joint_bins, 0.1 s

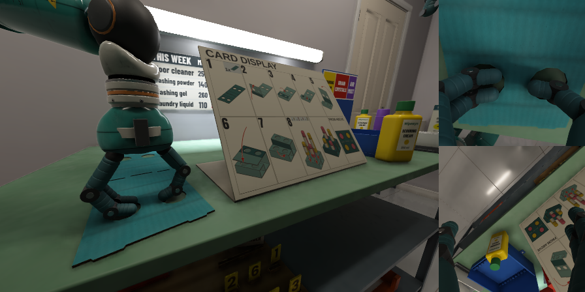R joints 136 72 -77 73 -71 115 126, 536 -287 309, 0 0 -100, 0 100 0, 126, tips 0 -75 146, 12 74 147, -12 74 147. L joints 115 79 -94 140 -91 72 46, 347 194 0, 1 1 -100, 77 -64 0, 28, tips 0 26 130, 12 -19 131, -12 -21 131. Torso joints 395. Base. Head 17 11. Camera 186 28 135, 94 29 -20, 30 -96 0

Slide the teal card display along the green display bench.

128 128 128 128 128 128 128 255 128 128 128 128 128 128 128 128 128 128 128 128 128 128 128 128 64 128 129 128 128 127 128 128 127 128 128 128 128 128 128 128
